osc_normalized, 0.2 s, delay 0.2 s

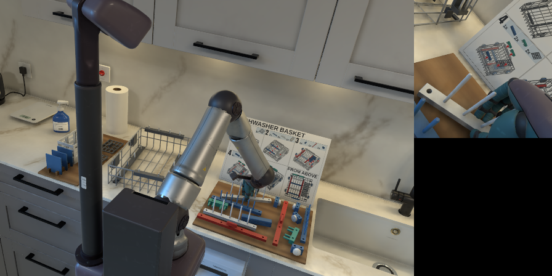R 571 -140 24, 8 3 -100, 93 35 9, 14, tips 15 30 124, 21 59 126, 4 59 125, -13 58 122, -28 56 109. Base. Camera -632 -269 900, 85 23 -47, 33 -94 13

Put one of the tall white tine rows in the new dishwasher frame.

[0.001, -0.003, 0.058, 0.000, 0.000, 0.000, 1.00, 0.000, 0.000, 0.000, 0.000, -0.007, -0.005, 0.000, 0.000, 0.000, 0.000, 0.000, 0.000, 0.000, 0.000, 0.000, 0.000, 0.000, 0.000]
